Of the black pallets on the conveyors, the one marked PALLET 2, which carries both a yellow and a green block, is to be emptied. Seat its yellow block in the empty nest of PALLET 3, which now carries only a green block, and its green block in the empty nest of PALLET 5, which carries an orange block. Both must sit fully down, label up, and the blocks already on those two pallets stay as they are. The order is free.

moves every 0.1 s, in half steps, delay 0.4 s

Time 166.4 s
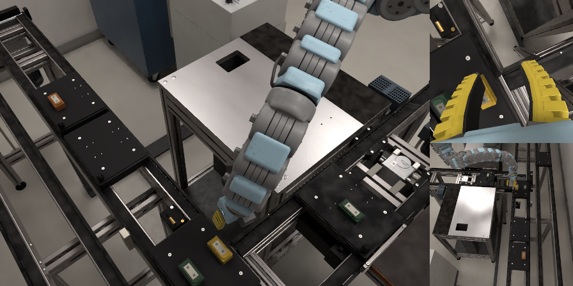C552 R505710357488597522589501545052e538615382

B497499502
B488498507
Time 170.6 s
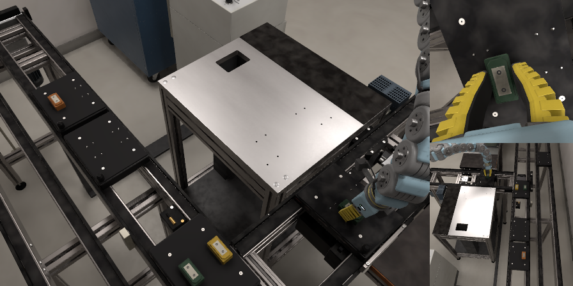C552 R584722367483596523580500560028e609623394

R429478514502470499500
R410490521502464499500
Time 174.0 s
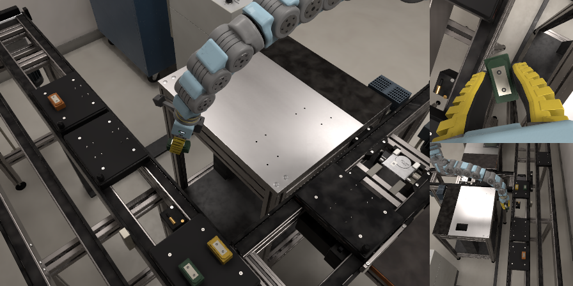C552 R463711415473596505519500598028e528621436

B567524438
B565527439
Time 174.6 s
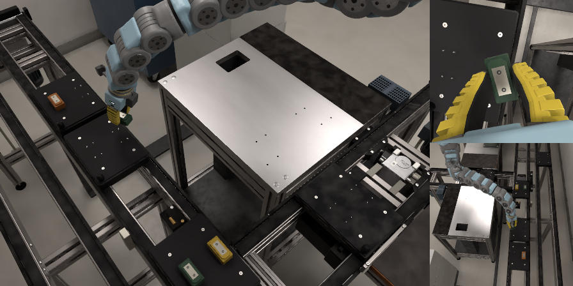C552 R419711443475596512546500589028e487621446

B546533450
B540532453
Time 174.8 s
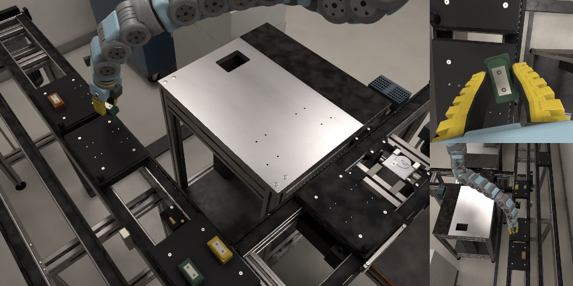C552 R408711452476596515554500584028e476621449

B535530457
B531528461
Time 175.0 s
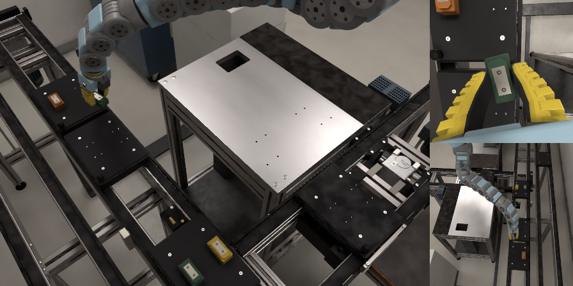C552 R399711461478596517561500579028e466621453

B526525466
R500500500 B521522471
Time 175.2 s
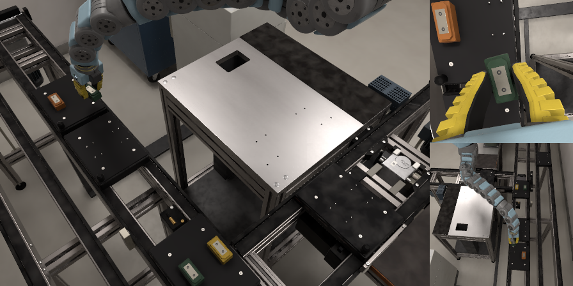C552 R393711469479596518567500574028e459621455

B516518477
B512514482
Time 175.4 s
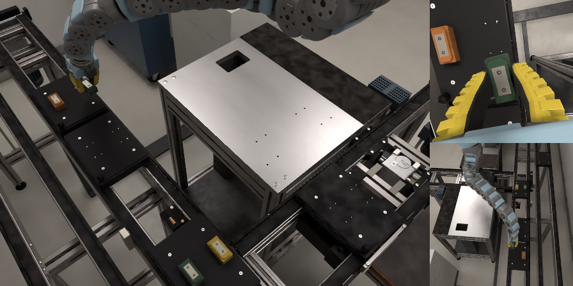C552 R389711475480596520571500570028e453621458

B508509488
B504504494
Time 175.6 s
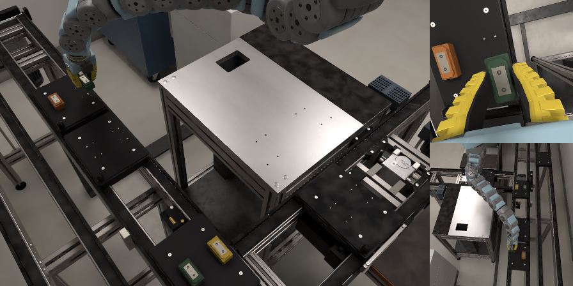C552 R387711480481596521575500566028e450621460

hold
hold
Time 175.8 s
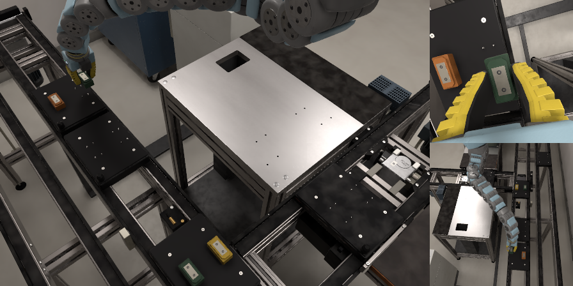C552 R385711483482596521577500564028e447621461

hold
hold
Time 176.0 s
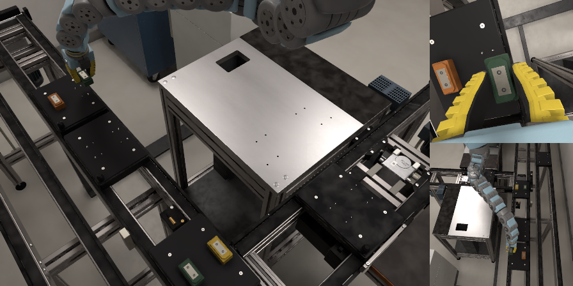C552 R385711485482596522578500563028e446621462

hold
hold
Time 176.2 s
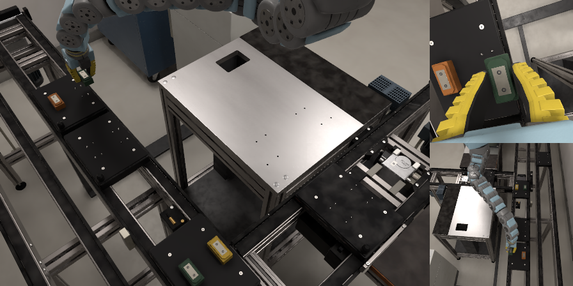C552 R385711485483596522578500562028e446621462

hold
R482514497
R465532495500498500500
R464538494
R479538496501498502500
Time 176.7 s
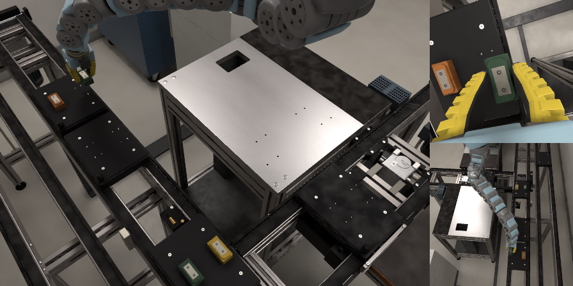C552 R385711485482596522578500562028e446621462

R488530500
R497526499
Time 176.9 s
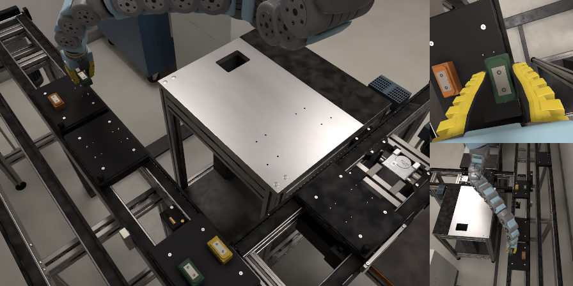C552 R382713485483596521578500563028e445623462

R501520502
R500514500
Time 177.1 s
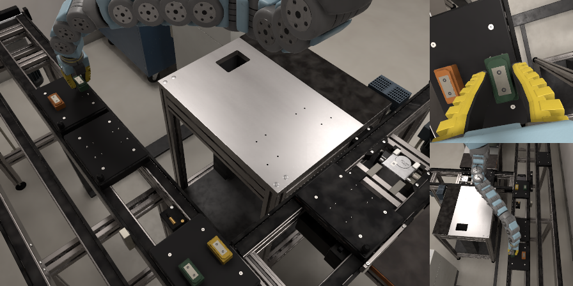C552 R379717484483596521577500563028e442630460

R499512498
R500512500
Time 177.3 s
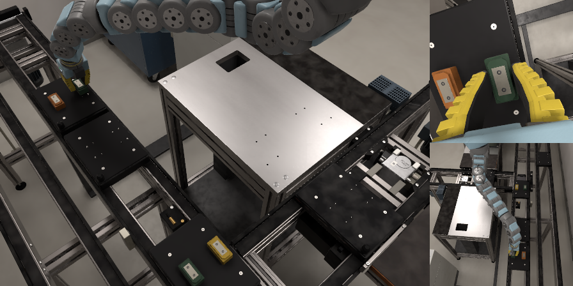C552 R378721484482596521577500564028e441634459

hold
R502504499
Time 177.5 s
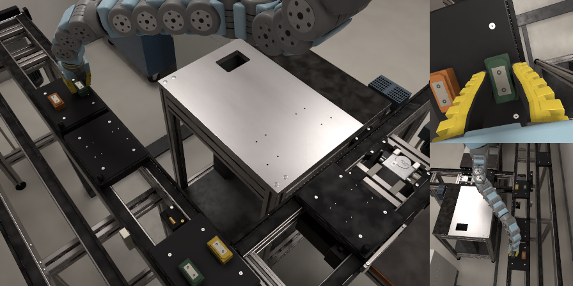C552 R378723484482596521577500564028e441636459

hold
hold
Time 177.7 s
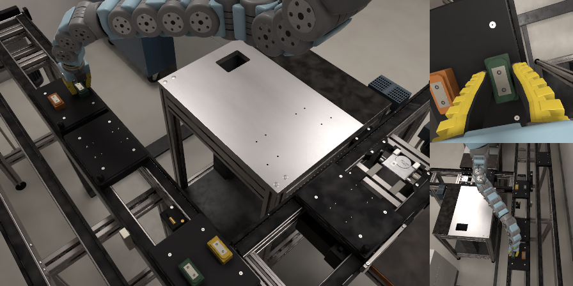C552 R378724484482596521577500564028e440637458

R502504499500500500528
hold
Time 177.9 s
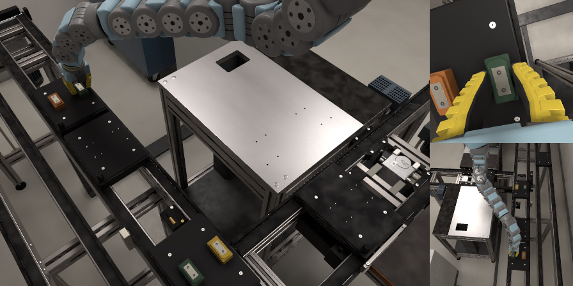C552 R378724484482596521577500564028e440638458

hold
hold
hold
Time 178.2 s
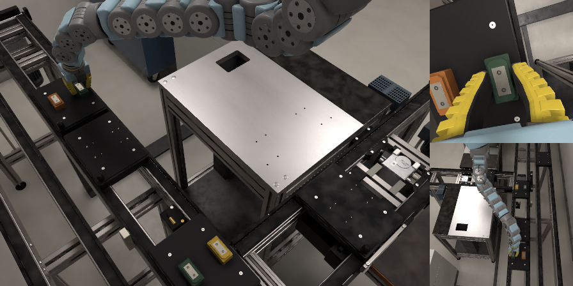C552 R378724484482596521577500564028e440638458

hold
R500494500
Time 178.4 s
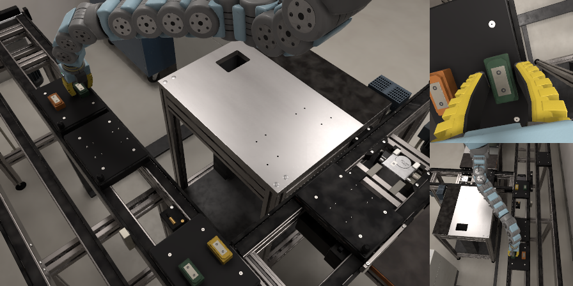C552 R378724484482596521577500564048e440638458

R500480500
R501464502
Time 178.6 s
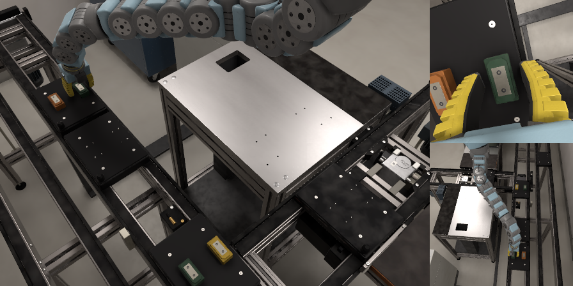C552 R378724484482596521577500564052e440638458

R500450500e506458506
R500430500500500500540e511450510
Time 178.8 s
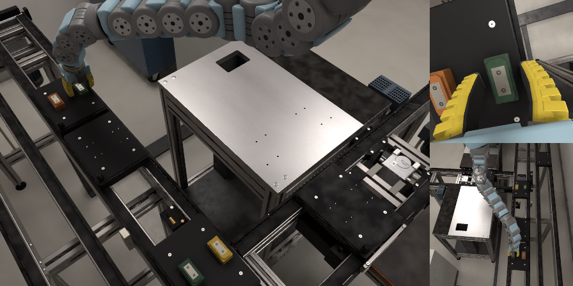C552 R378724484482596521577500564052e440638458

R505414497
R511404496
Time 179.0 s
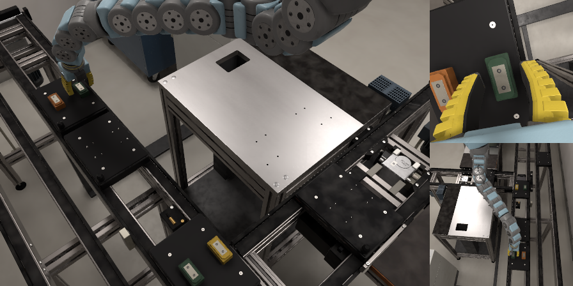C552 R378722484482596521577500564052e441636459

R520410490
R520436490
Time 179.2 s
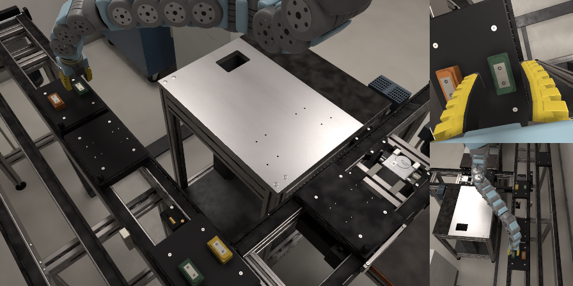C552 R378715484482596522577500564052e441631459

R509472495
hold
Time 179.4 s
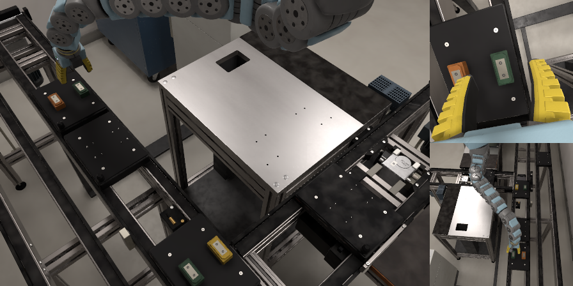C552 R380705484481596522577500564078e443624460

R499498498
R500498500
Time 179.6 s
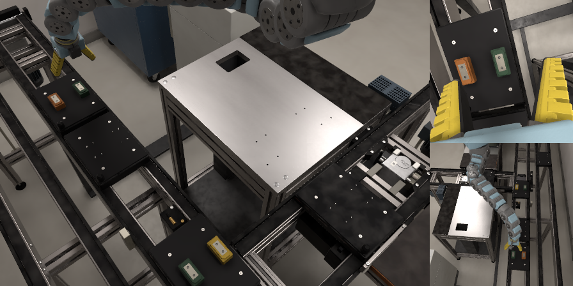C552 R382696482481596522577500564092e447616460

hold
hold
